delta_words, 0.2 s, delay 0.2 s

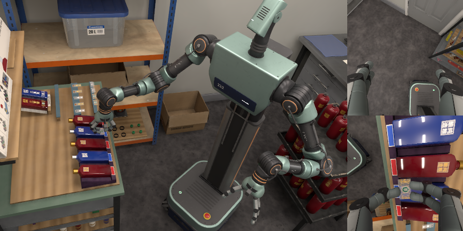R -207 1222 1048, -12 99 -4, -95 -12 -28, 15, tips 0 -17 129, 12 16 131, -12 16 131. L 415 1119 619, -29 90 -32, -73 0 68, 126, tips 0 75 145, 12 -74 147, -12 -74 147. Base. Camera 1331, 9 71 70, 99 -13 0

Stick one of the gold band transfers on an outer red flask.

R right 34 down 2 near 109 tipnear 2 tipleft 6 close 1t500500499i500499500m500499500 L right 0 B500500500
